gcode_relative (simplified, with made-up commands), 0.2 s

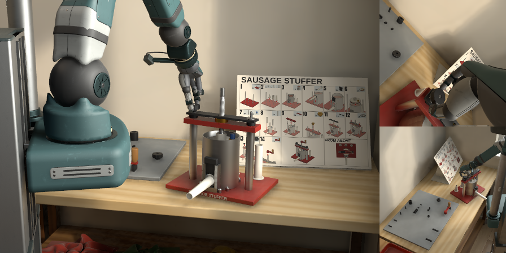R 364 364 1081, 13 -7 -99, 50 87 0, 24, tips 15 20 124, 15 74 125, 7 44 74. Base. Camera 63 -1047 1391, 19 95 -25, 98 -20 1

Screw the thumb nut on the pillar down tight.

G91 G1 X-1.0 Y0.5 Z-0.5 A-4.0 B-7.9 C11.5 S22.6
M100 (thumb) 0.0 3.1 0.0
M100 (index) 0.0 -2.3 0.0
